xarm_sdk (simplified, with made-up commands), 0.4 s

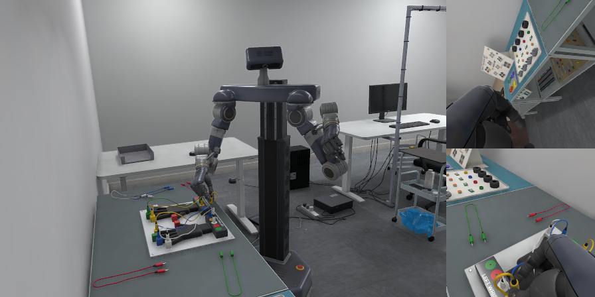R 521 -43 899, 4 50 -86, 100 -7 0, 1, tips 14 34 124, 16 56 126, 7 45 64, -10 42 57, -22 41 52. L 321 447 1075, 20 61 -76, -95 31 0, 11, tips 15 -28 125, 15 -65 125, 6 -44 74, -10 -41 66, -21 -39 60. Base. Camera 1606 674 1451, -83 -49 -25, -50 87 -4
right.set_servo_cartesian([520.9, -42.8, 898.7, 179.8, -30.4, 85.9])
right.set_gripper_position(11)
right.move_thumb(14.4, 34.3, 124.2)
right.move_index(15.9, 56.0, 126.2)
right.move_middle(6.5, 45.1, 63.9)
right.move_ring(-10.3, 42.0, 57.4)
right.move_little(-21.7, 41.1, 51.7)
left.set_servo_cartesian([320.9, 447.4, 1075.0, 179.8, 40.2, -108.0])
left.set_gripper_position(100)
left.move_thumb(14.9, -28.2, 124.6)
left.move_index(15.1, -65.5, 125.4)
left.move_middle(6.4, -43.7, 74.1)
left.move_ring(-9.8, -40.6, 65.8)
left.move_little(-21.1, -38.9, 59.7)
base.move(0.0, 0.0, 0.0)

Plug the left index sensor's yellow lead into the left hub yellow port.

right.set_servo_cartesian([505.6, -14.9, 856.1, 179.9, -37.7, 79.5])
right.set_gripper_position(0)
right.move_thumb(15.3, 42.8, 122.2)
right.move_index(17.7, 46.6, 123.2)
right.move_middle(6.5, 44.9, 63.3)
right.move_ring(-10.4, 42.0, 57.6)
right.move_little(-21.2, 40.9, 51.7)
left.set_servo_cartesian([320.7, 447.7, 1074.6, 179.8, 40.2, -108.0])
left.set_gripper_position(102)
left.move_thumb(14.9, -27.7, 124.9)
left.move_index(14.7, -65.1, 125.4)
left.move_middle(6.4, -43.8, 74.0)
left.move_ring(-9.9, -40.7, 65.5)
left.move_little(-21.3, -39.3, 59.3)
